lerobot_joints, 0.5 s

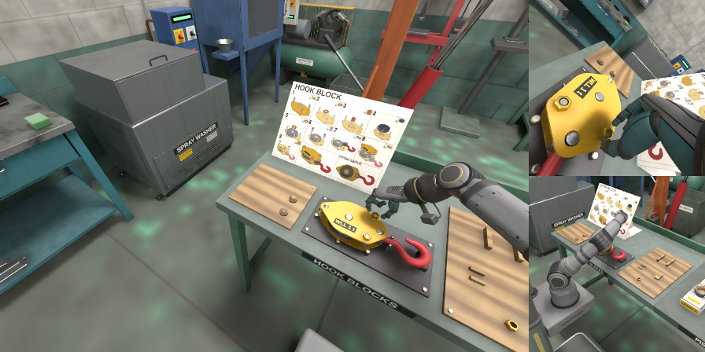R joints 44 49 73 88 -16 56 -59, 506 136 74, 0 -1 -100, 18 98 -1, 15, tips 12 20 104, 13 59 105, 6 36 62. Torso joints 483. Base. Camera 9 202 590, 61 38 -69, 53 -85 0
{"j1.pos": 44.2, "j2.pos": 48.5, "j3.pos": 73.3, "j4.pos": 88.3, "j5.pos": -15.7, "j6.pos": 55.9, "j7.pos": -59.2, "grip.pos": 18, "thumb_x.pos": 12.1, "thumb_y.pos": 20.0, "thumb_z.pos": 104.1, "index_x.pos": 12.6, "index_y.pos": 58.8, "index_z.pos": 105.1, "middle_x.pos": 5.7, "middle_y.pos": 36.1, "middle_z.pos": 61.7, "t1.pos": 483.5, "forward.pos": 0.0, "left.pos": 0.0, "turn_left.pos": 0.0}

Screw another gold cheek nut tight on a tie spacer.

{"j1.pos": 15.6, "j2.pos": 68.2, "j3.pos": 71.3, "j4.pos": 45.1, "j5.pos": -26.4, "j6.pos": 106.2, "j7.pos": -107.1, "grip.pos": 18, "thumb_x.pos": 12.2, "thumb_y.pos": 20.6, "thumb_z.pos": 104.1, "index_x.pos": 12.6, "index_y.pos": 58.7, "index_z.pos": 105.0, "middle_x.pos": 5.7, "middle_y.pos": 36.0, "middle_z.pos": 61.9, "t1.pos": 483.4, "forward.pos": 0.1, "left.pos": -0.1, "turn_left.pos": 0.0}
